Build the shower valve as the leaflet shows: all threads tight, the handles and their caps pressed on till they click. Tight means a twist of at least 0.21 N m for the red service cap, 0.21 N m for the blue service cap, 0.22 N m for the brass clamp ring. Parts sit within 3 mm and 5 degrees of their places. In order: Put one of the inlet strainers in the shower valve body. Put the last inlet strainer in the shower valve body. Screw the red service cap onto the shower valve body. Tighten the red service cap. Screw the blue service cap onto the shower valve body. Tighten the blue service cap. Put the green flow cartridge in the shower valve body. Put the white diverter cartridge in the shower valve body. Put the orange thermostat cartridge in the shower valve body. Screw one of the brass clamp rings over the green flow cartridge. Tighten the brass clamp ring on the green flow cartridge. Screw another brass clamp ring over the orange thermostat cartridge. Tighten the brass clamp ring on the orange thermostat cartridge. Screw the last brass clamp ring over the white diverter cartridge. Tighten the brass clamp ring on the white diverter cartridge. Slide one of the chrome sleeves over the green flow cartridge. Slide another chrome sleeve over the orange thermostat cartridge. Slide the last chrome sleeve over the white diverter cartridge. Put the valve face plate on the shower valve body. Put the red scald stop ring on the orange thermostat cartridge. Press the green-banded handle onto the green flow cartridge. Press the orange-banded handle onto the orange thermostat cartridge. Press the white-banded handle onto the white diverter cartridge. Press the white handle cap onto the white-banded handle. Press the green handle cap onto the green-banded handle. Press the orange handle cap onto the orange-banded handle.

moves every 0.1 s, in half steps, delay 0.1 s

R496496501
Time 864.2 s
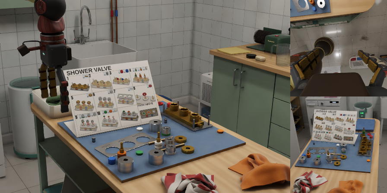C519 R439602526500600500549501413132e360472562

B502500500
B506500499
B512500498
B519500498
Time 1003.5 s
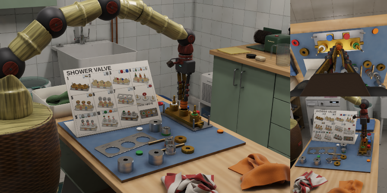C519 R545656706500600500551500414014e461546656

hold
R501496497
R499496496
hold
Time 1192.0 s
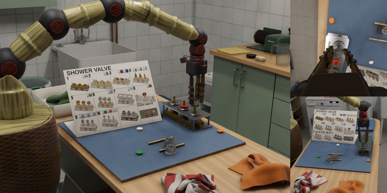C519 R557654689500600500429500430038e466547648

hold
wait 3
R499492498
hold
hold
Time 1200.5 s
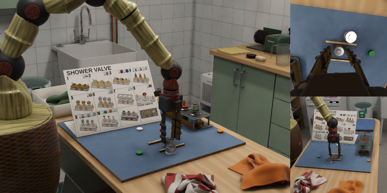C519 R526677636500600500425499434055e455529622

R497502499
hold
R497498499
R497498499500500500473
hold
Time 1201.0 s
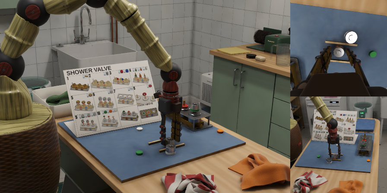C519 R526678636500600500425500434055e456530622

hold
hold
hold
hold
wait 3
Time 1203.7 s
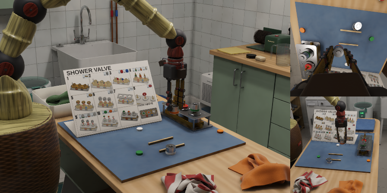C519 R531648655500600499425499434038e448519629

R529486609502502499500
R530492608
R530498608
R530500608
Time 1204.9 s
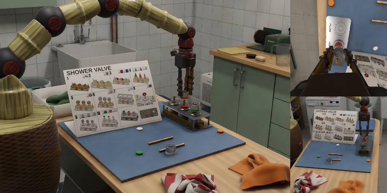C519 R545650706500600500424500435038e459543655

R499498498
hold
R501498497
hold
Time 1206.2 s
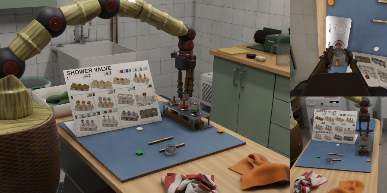C519 R546652706500600500424500435038e460544656

R498506497
R498508497
R498508497
R499506498
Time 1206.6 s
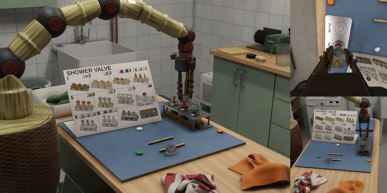C519 R546654706500600500424500435038e460545656

R498506497
R498508497
R498508497
R498508497
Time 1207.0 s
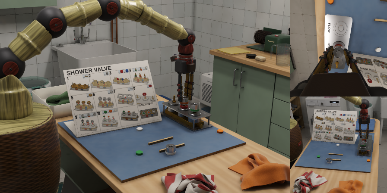C519 R546657706500600500424500435038e461546656

R498508497
R498508497
R499506498
R499504498
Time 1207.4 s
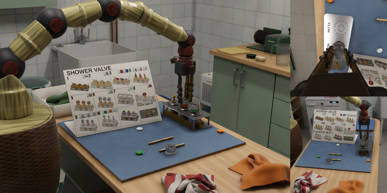C519 R546659706500600500424500435038e461547656

hold
hold
R498506497
R498510497
R498516497
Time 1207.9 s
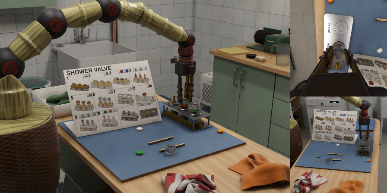C519 R546659706500600500424500435038e461548657

R498520497
R498522497
hold
R499514498
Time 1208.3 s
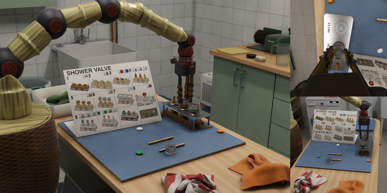C519 R546659706500600500424500435038e462549657

R497504499
R496498498
R496492498
hold
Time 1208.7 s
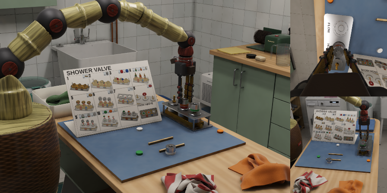C519 R546659706500600500424500435038e461549657

hold
R495494496
hold
hold
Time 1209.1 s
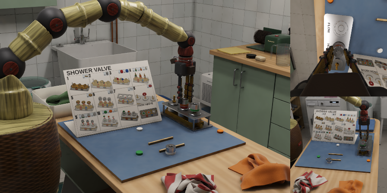C519 R546659706500600500424500435038e461547656

hold
R495494496500500500510
hold
hold
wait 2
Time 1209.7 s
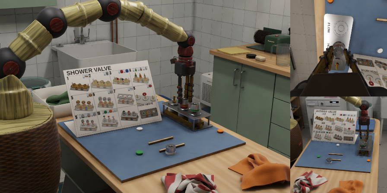C519 R546659706500600500424500435039e461547656

R498494497
hold
hold
R501490497
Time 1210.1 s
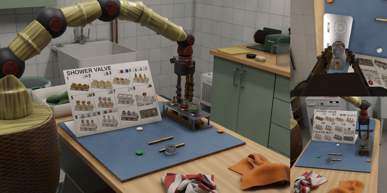C519 R545658706500600500424500435048e461547656

R499466498
R495448486500502500507
R488444450500504500500
R478456415500508500500
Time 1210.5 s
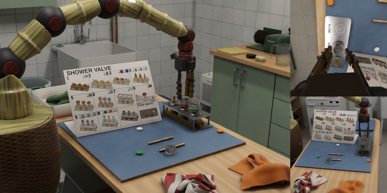C519 R545652705500600500424500435048e460544655

R476468395501508502500
R473480387501508502500
R474490384500510500500
R473494387498510501500
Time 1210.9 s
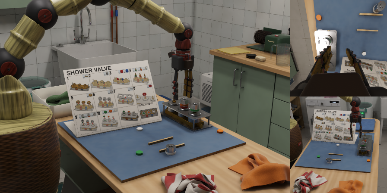C519 R540647683500600501420501440055e455530644

R473496387498508501500
R472498386498508501500
R472500386498508501500
R472502386498510501500
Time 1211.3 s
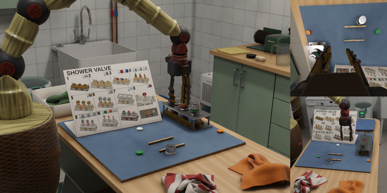C519 R535646659501600501416501445055e450521632

R473508387498510501500
R473518387498508501500
R474528392498508501500
R476542402498508501500
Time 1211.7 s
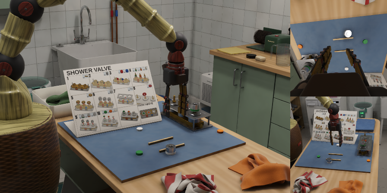C519 R530650635500600501413500451055e447517621

R479560420498508501500
R485570443497508499500
R490564471499506498500
R496542491
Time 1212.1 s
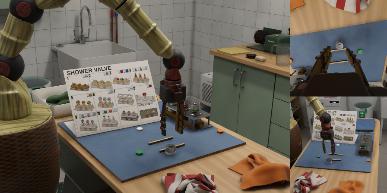C519 R527663620500600500410500456055e449520613

R496518501
R497502502
hold
hold
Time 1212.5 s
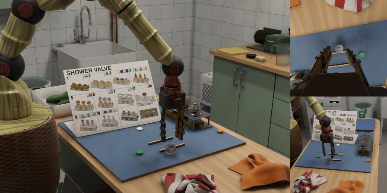C519 R527667620500600500410500457055e451523613

hold
hold
R497496502
hold
R497494502
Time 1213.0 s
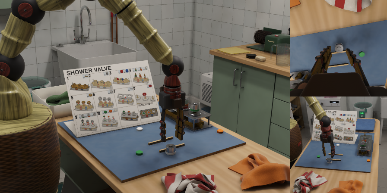C519 R527667620500600500410500457055e452523613

hold
hold
R496516501
R494536499
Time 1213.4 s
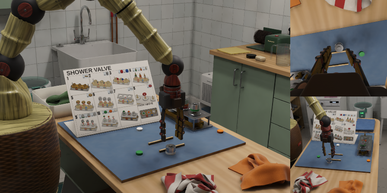C519 R527667620500600500410501457055e451522613

R494546499
R497540499
R496528501
R497514499
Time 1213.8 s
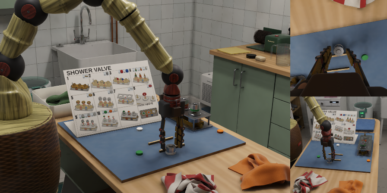C519 R526675620500600500410500457055e455527613

R497504499
hold
hold
R498496501500500500473
hold
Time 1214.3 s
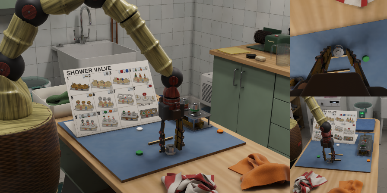C519 R526678619500600500410500457055e456529613

hold
hold
hold
hold
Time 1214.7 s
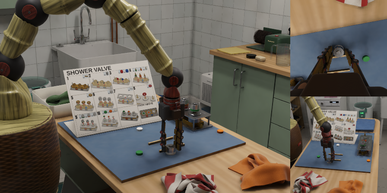C519 R526678620500600500410500457043e456529613

hold
hold
hold
hold
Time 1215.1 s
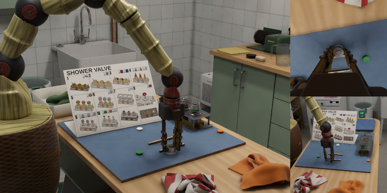C519 R526678620500600500410500457038e456529613

R497476502
R498452504
R498424511
R497410524
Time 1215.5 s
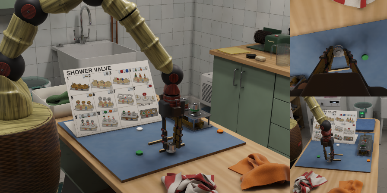C519 R526674620500600500410501457038e454526613

R500408546
R505416567
R506432586
R508446596
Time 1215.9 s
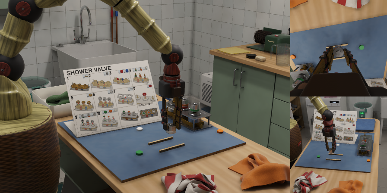C519 R527656628501600500410501457038e447517617

R507460602
R506470605
R508478606
R506484608
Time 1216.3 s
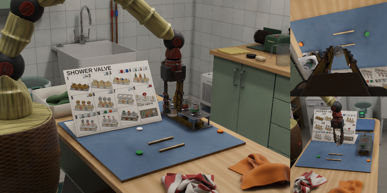C519 R529647650500600500410500457038e445516626

R507490609
R509494608
R509496608
R508498606502498499500
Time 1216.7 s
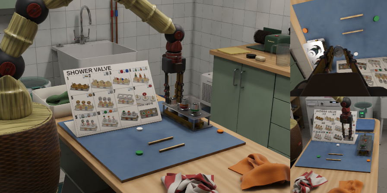C519 R531646673500600499410499457038e447521637

R508498606
R508498606
R509498605
R508500604
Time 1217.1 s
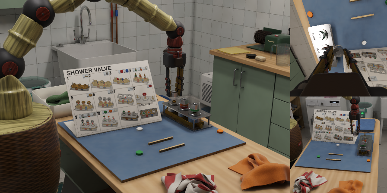C519 R533646696500600499410499456038e450528649

R507502599
R506506590
R505512564
R503516537
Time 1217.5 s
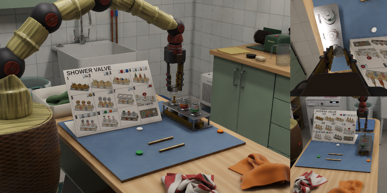C519 R534647718500600499410499456038e453539661

R499510513
hold
hold
hold
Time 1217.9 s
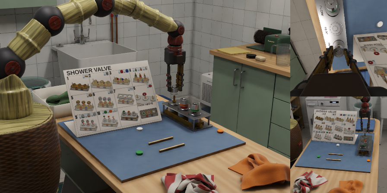C519 R535650723500600500410500456038e454543664

hold
hold
R499498496
R500496493
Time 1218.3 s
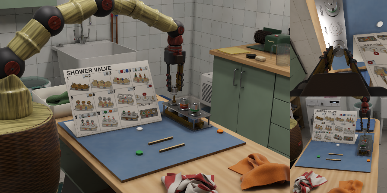C519 R535650723500600500410500456038e454544664

hold
hold
hold
hold
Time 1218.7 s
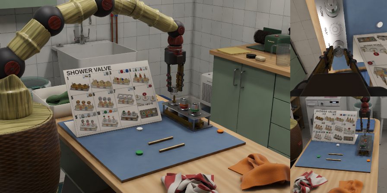C519 R535650723500600500410500456038e454543664

R498500497
R496506498
R496508498
R498506497
R499504496
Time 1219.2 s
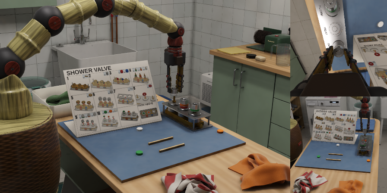C519 R535652723500600500410500456038e454544664

R498504497
R498506497
R498508497
R498510497
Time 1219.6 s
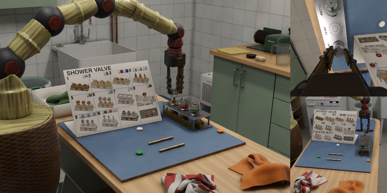C519 R535654723500600500410500456038e454545664

R498508497
R498506497
R498506497
R498506497
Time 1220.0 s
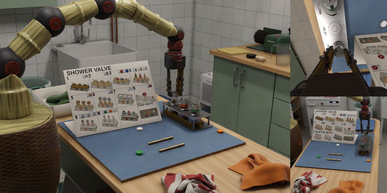C519 R535656723500600500410500456038e455546664

R498508497
R496508498
R496508498
R496504498
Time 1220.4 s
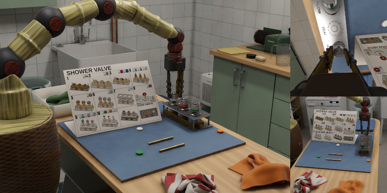C519 R535659723500600500410500456038e455547665

R498496497
hold
hold
hold
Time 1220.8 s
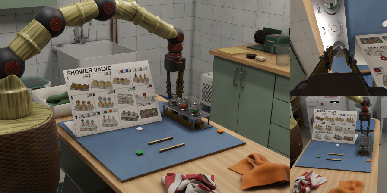C519 R535659723500600500410500456038e455548665

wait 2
R498502497
R498510497
R498516497
R498520497
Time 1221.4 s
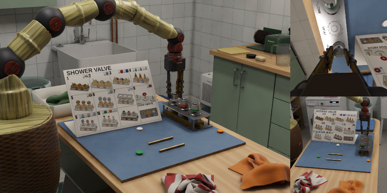C519 R535659723500600500410500456038e456548665

R498524497
hold
R496514498
R496504498
